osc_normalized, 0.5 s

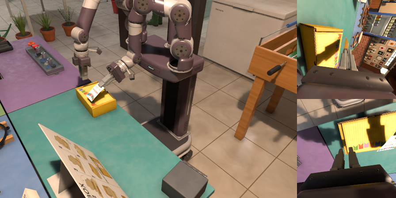R 450 -123 126, 8 -1 -100, 2 100 -1, 18. L 418 15 132, 90 1 -44, 44 0 90, 0. Base. Camera 813 880 765, -49 -62 -61, -79 61 2

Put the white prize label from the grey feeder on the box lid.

[0.000, -0.002, 0.000, 0.000, 0.000, 0.000, 0.62, -0.012, -0.374, -0.072, 0.000, 0.000, 0.000, 1.00, 0.000, 0.000, 0.000]
